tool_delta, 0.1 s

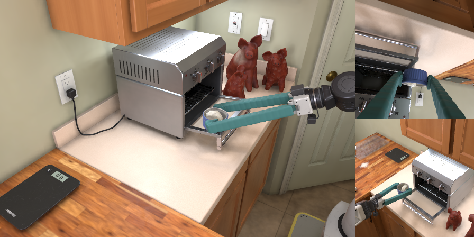R 137 571 854, -86 42 31, -34 -1 -94, 89. Camera 1641, 0 56 83, 100 0 0

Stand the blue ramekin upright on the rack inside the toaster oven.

R505446491510501504492
